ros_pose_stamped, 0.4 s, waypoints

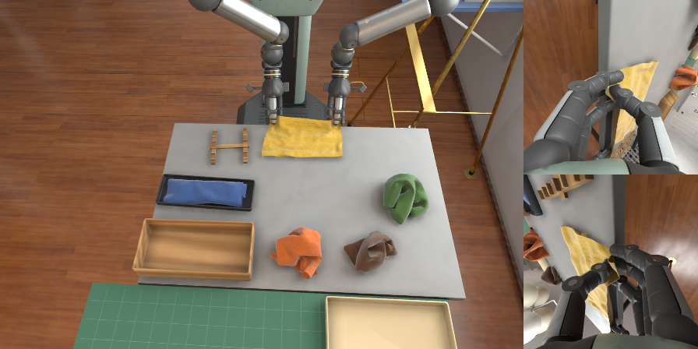R 512 -32 798, 67 5 -74, -75 0 -67, 0, tips 0 -3 144, 23 8 144, 0 12 147, -23 -4 144. L 509 191 799, 68 -4 -74, 74 -2 68, 0, tips 0 7 145, 23 7 143, 0 -9 149, -23 7 143. Base. Camera 1435 9 1870, -54 -6 -84, -5 100 -4
right_pose: {position: {x: 0.5117, y: -0.0319, z: 0.7984}, orientation: {x: -0.668, y: 0.653, z: -0.237, w: 0.267}}
right_gripper: {position: 0.0000}
right_thumb: {thumb_x: 0.0000, thumb_y: -0.0026, thumb_z: 0.1439}
right_index: {index_x: 0.0230, index_y: 0.0077, index_z: 0.1440}
right_middle: {middle_x: 0.0000, middle_y: 0.0124, middle_z: 0.1471}
right_ring: {ring_x: -0.0230, ring_y: -0.0039, ring_z: 0.1437}
left_pose: {position: {x: 0.5094, y: 0.1911, z: 0.7990}, orientation: {x: 0.670, y: 0.647, z: 0.246, w: 0.268}}
left_gripper: {position: 0.0000}
left_thumb: {thumb_x: 0.0000, thumb_y: 0.0067, thumb_z: 0.1453}
left_index: {index_x: 0.0230, index_y: 0.0073, index_z: 0.1430}
left_middle: {middle_x: 0.0000, middle_y: -0.0086, middle_z: 0.1488}
left_ring: {ring_x: -0.0230, ring_y: 0.0071, ring_z: 0.1430}
base: {forward: 0.0000, left: 0.0000, turn_left: 0.000}

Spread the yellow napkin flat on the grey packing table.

right_pose: {position: {x: 0.5122, y: -0.0325, z: 0.8059}, orientation: {x: -0.669, y: 0.657, z: -0.227, w: 0.262}}
right_thumb: {thumb_x: 0.0000, thumb_y: 0.0110, thumb_z: 0.1365}
right_index: {index_x: 0.0230, index_y: 0.0059, index_z: 0.1433}
right_middle: {middle_x: 0.0000, middle_y: 0.0000, middle_z: 0.1430}
right_ring: {ring_x: -0.0230, ring_y: -0.0058, ring_z: 0.1428}
left_pose: {position: {x: 0.5099, y: 0.1919, z: 0.8062}, orientation: {x: 0.672, y: 0.650, z: 0.234, w: 0.267}}
left_thumb: {thumb_x: 0.0000, thumb_y: -0.0104, thumb_z: 0.1363}
left_index: {index_x: 0.0230, index_y: 0.0087, index_z: 0.1423}
left_middle: {middle_x: 0.0000, middle_y: 0.0073, middle_z: 0.1424}
left_ring: {ring_x: -0.0230, ring_y: 0.0088, ring_z: 0.1422}
base: {forward: 0.0001, left: 0.0000, turn_left: 0.000}
